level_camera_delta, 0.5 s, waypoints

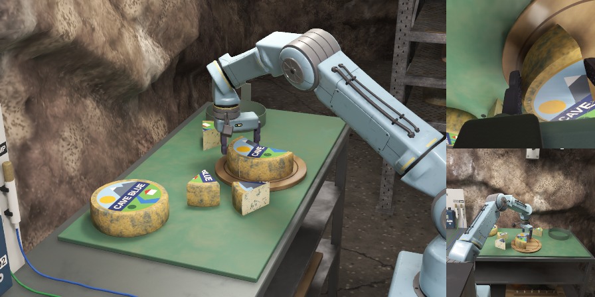R 2 666 1504, 0 100 -1, 97 1 25, 72. Camera 733, 0 40 91, 100 1 0

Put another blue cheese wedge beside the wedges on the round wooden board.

R497468501
